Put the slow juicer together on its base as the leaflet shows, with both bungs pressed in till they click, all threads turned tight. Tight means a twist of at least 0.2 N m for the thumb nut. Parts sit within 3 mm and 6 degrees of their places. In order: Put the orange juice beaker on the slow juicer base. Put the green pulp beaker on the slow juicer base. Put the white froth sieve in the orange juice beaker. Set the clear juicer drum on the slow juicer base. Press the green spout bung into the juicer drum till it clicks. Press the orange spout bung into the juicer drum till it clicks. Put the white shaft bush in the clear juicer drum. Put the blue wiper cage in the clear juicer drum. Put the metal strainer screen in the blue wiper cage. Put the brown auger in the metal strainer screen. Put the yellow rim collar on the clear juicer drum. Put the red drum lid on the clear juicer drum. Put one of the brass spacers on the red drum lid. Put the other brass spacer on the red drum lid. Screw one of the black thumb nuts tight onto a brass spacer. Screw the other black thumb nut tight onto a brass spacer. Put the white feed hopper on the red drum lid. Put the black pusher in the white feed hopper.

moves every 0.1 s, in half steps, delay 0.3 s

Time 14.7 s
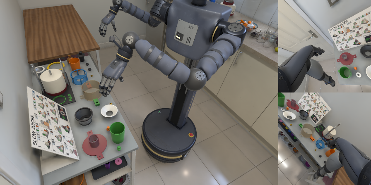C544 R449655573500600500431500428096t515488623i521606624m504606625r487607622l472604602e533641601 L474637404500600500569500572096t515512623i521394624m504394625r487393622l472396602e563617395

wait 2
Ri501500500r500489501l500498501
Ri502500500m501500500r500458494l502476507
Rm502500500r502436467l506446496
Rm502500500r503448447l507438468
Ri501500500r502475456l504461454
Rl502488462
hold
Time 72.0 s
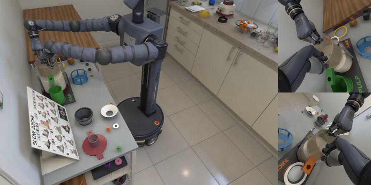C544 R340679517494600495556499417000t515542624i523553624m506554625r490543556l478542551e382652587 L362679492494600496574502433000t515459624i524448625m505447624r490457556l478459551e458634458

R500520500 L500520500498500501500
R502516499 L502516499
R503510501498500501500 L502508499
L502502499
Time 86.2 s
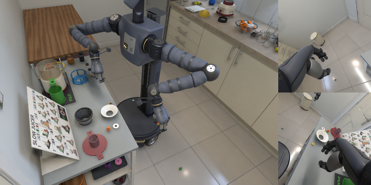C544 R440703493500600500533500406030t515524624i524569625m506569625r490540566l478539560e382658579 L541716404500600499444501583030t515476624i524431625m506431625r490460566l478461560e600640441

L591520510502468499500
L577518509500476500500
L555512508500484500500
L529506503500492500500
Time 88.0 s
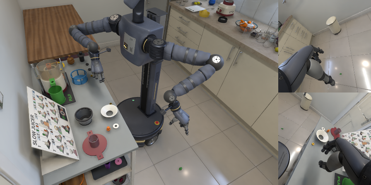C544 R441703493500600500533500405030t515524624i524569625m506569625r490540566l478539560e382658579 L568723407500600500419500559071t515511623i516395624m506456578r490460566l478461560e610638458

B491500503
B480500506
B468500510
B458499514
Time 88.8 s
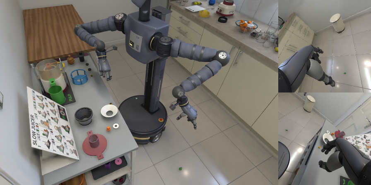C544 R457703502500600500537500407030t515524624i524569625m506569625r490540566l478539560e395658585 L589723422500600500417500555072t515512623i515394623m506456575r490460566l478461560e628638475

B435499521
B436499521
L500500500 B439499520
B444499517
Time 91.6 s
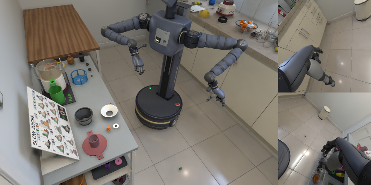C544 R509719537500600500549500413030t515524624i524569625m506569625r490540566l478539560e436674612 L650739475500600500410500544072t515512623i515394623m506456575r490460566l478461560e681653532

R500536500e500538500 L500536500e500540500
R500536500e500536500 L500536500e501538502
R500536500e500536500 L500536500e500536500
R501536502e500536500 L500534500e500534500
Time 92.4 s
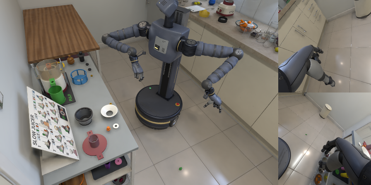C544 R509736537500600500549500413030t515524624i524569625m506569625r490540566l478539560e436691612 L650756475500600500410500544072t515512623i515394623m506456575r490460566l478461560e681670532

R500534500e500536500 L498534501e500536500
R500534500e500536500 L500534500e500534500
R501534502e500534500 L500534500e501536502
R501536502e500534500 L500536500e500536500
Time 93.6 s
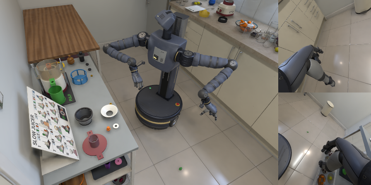C544 R508760537500600500549500413030t515524624i524569625m506569625r490540566l478539560e436715612 L650780475500600500410500544072t515512623i515394623m506456575r490460566l478461560e681694532

R500540500e500540500 L500540500e500540500
R500540500e500540500 L500540500e500540500
R500540500e500540500 L500540500e500540500
R500538500e500540500 L500538500e500540500
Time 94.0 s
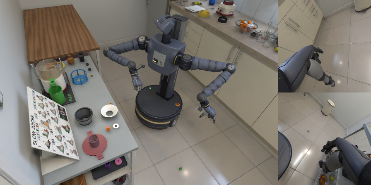C544 R508769537500600500549500413030t515524624i524569625m506569625r490540566l478539560e436724612 L650789475500600500410500544072t515512623i515394623m506456575r490460566l478461560e681703532

R500538500e500540500 L500538500e500538500
R500538500e500538500 L500538500e500538500
R501540502e500538500 L500538500e500538500
R500542500e500540500 L500540500e500540500
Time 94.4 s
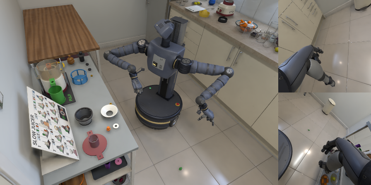C544 R508778537500600500549500413030t515524624i524569625m506569625r490540566l478539560e436732612 L650798475500600500410500544072t515512623i515394623m506456575r490460566l478461560e681711532

R500538500e500540500 L500540500e500540500
R500536500e500538500 L500538500e500540500
R500536500e500538500 L500536500e500538500
R500538500e500538500 L500536500e500538500
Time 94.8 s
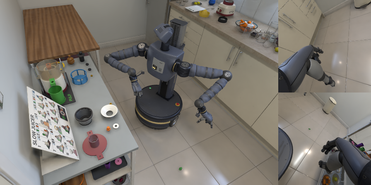C544 R508787537500600500549500413030t515524624i524569625m506569625r490540566l478539560e436741612 L650807475500600500410500544072t515512623i515394623m506456575r490460566l478461560e681720532

R500538500e500538500 L500538500e500538500
R500538500e500538500 L500538500e500538500
R500536500e500536500 L500536500e501538502
R500530500e499532498 L500530500e502534504
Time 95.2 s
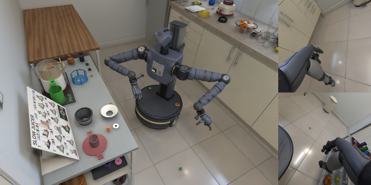C544 R508795537500600500549500413030t515524624i524569625m506569625r490540566l478539560e436749612 L650815475500600500410500544072t515512623i515394623m506456575r490460566l478461560e681728532

R500522500e497528499 L500522500e501532508
R500516500e499520498 L500516500e502524506
R500510500 L501510502e502510504
hold
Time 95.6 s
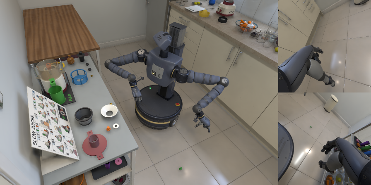C544 R509801537500600500549500413030t515524624i524569625m506569625r490540566l478539560e436757611 L650821475500600500410500544072t515512623i515394623m506456575r490460566l478461560e681736533

hold
hold
R500504500 L500504500
R500510500e500510500 L499510498e499510498
R500522500e500520500 L500520500e500524500
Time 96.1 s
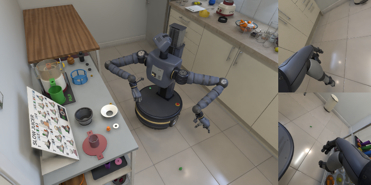C544 R509803537500600500549500413030t515524624i524569625m506569625r490540566l478539560e436758611 L650822475500600500410500544072t515512623i515394623m506456575r490460566l478461560e682737533

R500532500e500532500 L500532500e500534500
R500540500e501540502 L500542500e499538498
R500546500e501542502 L500548500e499538492
R500542500e501540502 L500542500e498536496
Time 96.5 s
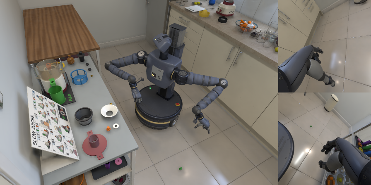C544 R509806537500600500549500413030t515524624i524569625m506569625r490540566l478539560e436762611 L650826475500600500410500544072t515512623i515394623m506456575r490460566l478461560e681742533

R498540501e501538502 L500538500e499534498
R498536501e500536500 L500534500e500536500
R500538500e499538498 L500536500e500540500
R500542500e500542500 L500542500e500542500
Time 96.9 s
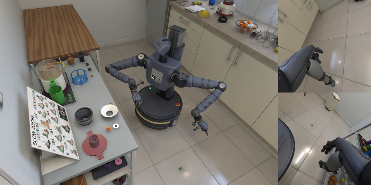C544 R509815537500600500549500413030t515524624i524569625m506569625r490540566l478539560e436771612 L650835475500600500410500544072t515512623i515394623m506456575r490460566l478461560e681750532

R500540500e500542500 L500542500e500542500
R500540500e500540500 L500542500e500542500
R501542502e500540500 L500542500e500540500
R500544500e500542500 L500542500e500542500
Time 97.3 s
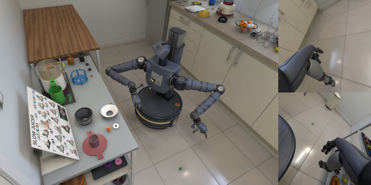C544 R508824537500600500549500413030t515524624i524569625m506569625r490540566l478539560e436780612 L650844475500600500410500544072t515512623i515394623m506456575r490460566l478461560e681759532

R500542500e500544500 L500540500e500542500
R500540500e500542500 L500540500e501542502
R500538500e500540500 L500540500e500542500
R500540500e500540500 L500540500e500540500
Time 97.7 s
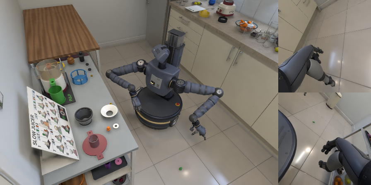C544 R508834537500600500549500413030t515524624i524569625m506569625r490540566l478539560e436789612 L650854475500600500410500544072t515512623i515394623m506456575r490460566l478461560e681768532

R500540500e500540500 L500540500e500540500
R500540500e500540500 L500540500e500540500
R500538500e500540500 L500540500e500540500
R500536500e500538500 L500536500e501540502
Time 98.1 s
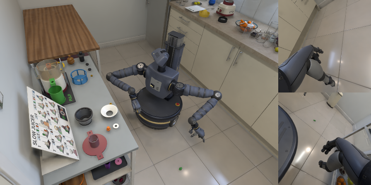C544 R508843537500600500549500413030t515524624i524569625m506569625r490540566l478539560e436798612 L650862475500600500410500544072t515512623i515394623m506456575r490460566l478461560e681777532

R500530500e499532498 L500528500e502536506
R500520500e499524498 L498518501e500528506
hold
hold
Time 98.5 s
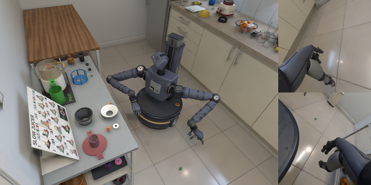C544 R508851537500600500549500413030t515524624i524569625m506569625r490540566l478539560e436806612 L650871475500600500410500544072t515512623i515394623m506456575r490460566l478461560e681785533

hold
hold
hold
hold
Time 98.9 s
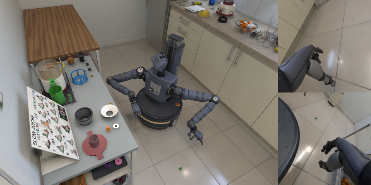C544 R508852537500600500549500413030t515524624i524569625m506569625r490540566l478539560e436807612 L650872475500600500410500544072t515512623i515394623m506456575r490460566l478461560e682787533

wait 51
Le498492494
L502500499e495472483
Le491460473
Le487458469
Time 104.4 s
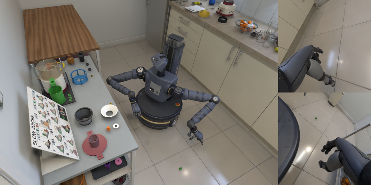C544 R508852537500600500549500413030t515524624i524569625m506569625r490540566l478539560e436808612 L650872475500600500410500544072t515512623i515394623m506456575r490460566l478461560e681786532

Le488456470
Le486460471
Le484464472
Le485466474
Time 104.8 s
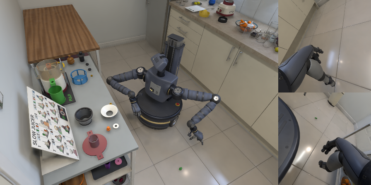C544 R508852537500600500549500413030t515524624i524569625m506569625r490540566l478539560e436808611 L650872475500600500410500544072t515512623i515394623m506456575r490460566l478461560e679777526

Le482468473
Le480470473
Le480470473
Le478472472
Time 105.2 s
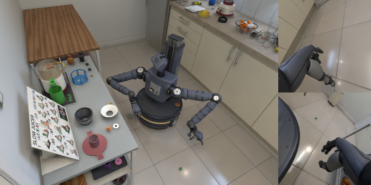C544 R508852537500600500549500413030t515524624i524569625m506569625r490540566l478539560e436808611 L650872475500600500410500544072t515512623i515394623m506456575r490460566l478461560e675770520

Le479472474
Le477476475
Le477474475
Le475476476
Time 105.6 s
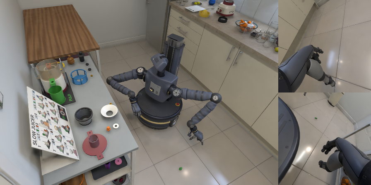C544 R508852537500600500549500413030t515524624i524569625m506569625r490540566l478539560e436808611 L650872475500600500410500544072t515512623i515394623m506456575r490460566l478461560e671764514

Le475476476
Le472476475
Le470476474
Le467478472
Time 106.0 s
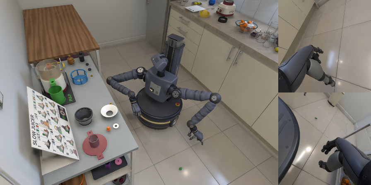C544 R508852537500600500549500413030t515524624i524569625m506569625r490540566l478539560e436808611 L650872475500600500410500544072t515512623i515394623m506456575r490460566l478461560e666758509

Le467478472
Le464480471
Le461480473
Le458482472
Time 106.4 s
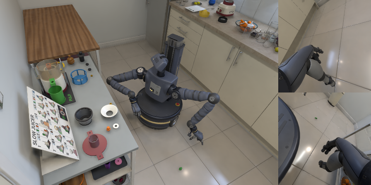C544 R508852537500600500549500413030t515524624i524569625m506569625r490540566l478539560e436808611 L650872475500600500410500544072t515512623i515394623m506456575r490460566l478461560e659753503

L491502495500502500500t500487501i500515502e463488472
L476504484498504501500t500484501i500518502e477502477
L457510468497508503500t500485501i500516501e495520483
L438514454495512504500t500488500i500512500e508536484
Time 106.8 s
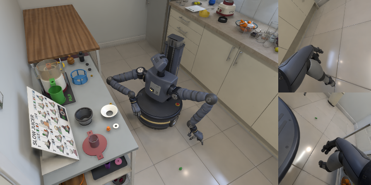C544 R508852537500600500549500413030t515524624i524569625m506569625r490540566l478539560e436808611 L650872475500600500410500544071t515512623i515395624m506456575r490460566l478461560e650750496

L423516445493514505500t500487500i500512500
L417518441493514505500t500487500i500512500
L416518437493516505500t500489500i500506500
L416520437492516506500t500492500i500505500
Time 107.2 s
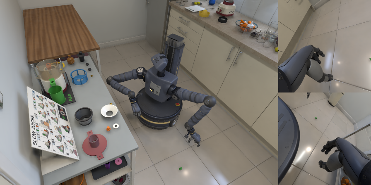C544 R508852537500600500549500413030t515524624i524569625m506569625r490540566l478539560e436808612 L638875467498600497414499550042t515493624i515416625m506456575r490460566l478461560e651757493

L419522440490516508500t501500500i500504500m500500499
L424528443489516509500t501495499i501511499m500500497r500499498l500500498
L444532449486514512500t500499500i500502500m500501500r500499500l501500500
L472540464481510517500t500492499i501507499m500500499r500500499l501500499
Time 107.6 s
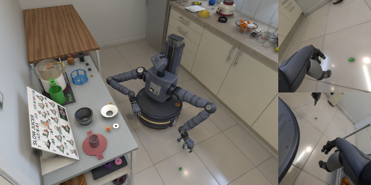C544 R508852537500600500549500413030t515524624i524569625m506569625r490540566l478539560e436808612 L620879453493599492420499560024t515480624i515425625m506456575r490460566l478461560e658779491

L497546477476510521500t499500500i499496500m500500502r500500501l500500501
L521556493475508523500l500500501
L533552502477506523500
L530540505482506518500
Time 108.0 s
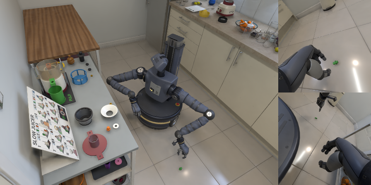C544 R508852537500600500549500413030t515524624i524569625m506569625r490540566l478539560e436808612 L610886443482597482426499567017t515476624i516432625m506457573r490460565l479461559e662796495

L524530505486504514500
L516530508488504513500e518526523
L522534506486504514500e540556559
L541544505482502518500e558590608
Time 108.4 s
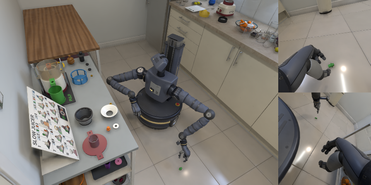C544 R508852537500600500549500413030t515524624i524569625m506569625r490540566l478539560e436808612 L615896442467589469429499571021t515478624i515428625m506457574r490460566l479461560e662795496

L548548502476502521500e550612637
L539550501478504520500e525614635
L523546499485504515500e500604610
L504540494490502508500e482584572
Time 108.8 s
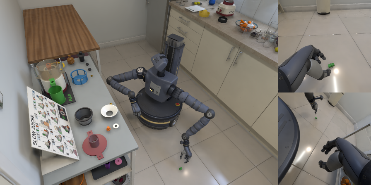C544 R508852537500600500549500413030t515524624i524569625m506569625r490540566l478539560e436808612 L621904443456580460431499573021t515478624i515428625m506457574r490460566l479461560e672812516

L492530490495500504500e477562538
L490514491
hold
hold
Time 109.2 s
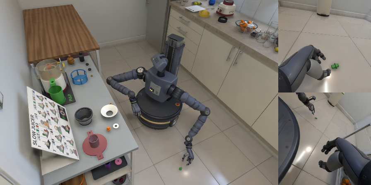C544 R508852537500600500549500413030t515524624i524569625m506569625r490540566l478539560e436808612 L625913442448571453433500574021t515478624i515428625m506457574r490460566l479461560e669830532

L498500501
L501500502
L500500500t500499500i500501500
L495510493498502501500t500497500i500503500
L488522486498504501500t500500501i500500501e477538512
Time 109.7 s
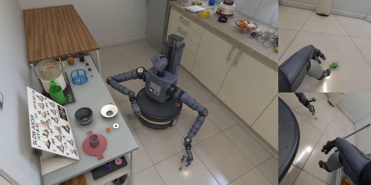C544 R508852537500600500549500413030t515524624i524569625m506569625r490540566l478539560e436808611 L624914441448571453433500574021t515478624i515428625m506457574r490460566l479461560e669831533

L481530480500504500500t500496500i500503500e466550512
L476534478t500501500i500501500e460552508
L479530481i500501500e462544503
L483524485e470532501
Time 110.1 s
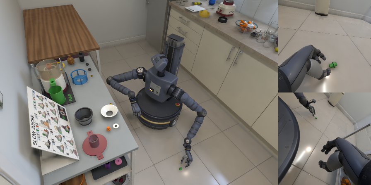C544 R508852537500600500549500413030t515524624i524569625m506569625r490540566l478539560e436808611 L622919438446570453435500576019t515477625i515429626m506457574r490460566l479461560e664838534

L490512491
hold
L500500500
hold
